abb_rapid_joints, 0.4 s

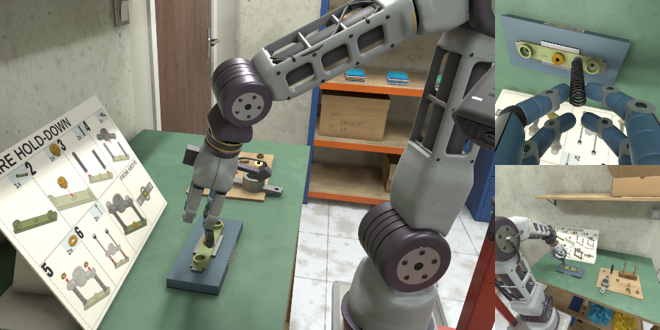R joints -18 -12 130 -19 49 -73, 682 54 132, 31 -16 -94, -17 96 -21, 13, tips 18 -14 147, 18 15 147, -18 11 146, -18 -10 146. Torso joints 245. Base. Camera 491 690 533, 15 -90 -42, -98 -18 3
MoveAbsJ [-18.1,-12.1,130.0,-18.7,49.2,-72.9], vmax, fine, tool0;
g_MoveTo 13.3;
Set_thumb [18.2,-14.0,146.9];
Set_index [18.4,15.3,147.3];
Set_middle [-18.4,11.2,145.7];
Set_ring [-18.4,-9.7,145.6];
Set_torso [244.9];
Set_base [0.0,0.0,0.0];

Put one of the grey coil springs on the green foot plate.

MoveAbsJ [-19.5,-10.3,129.2,-19.3,48.7,-71.0], vmax, fine, tool0;
g_MoveTo 0.0;
Set_thumb [18.2,-10.9,146.0];
Set_index [19.4,11.2,145.2];
Set_middle [-18.4,12.5,145.5];
Set_ring [-18.4,-10.9,145.3];
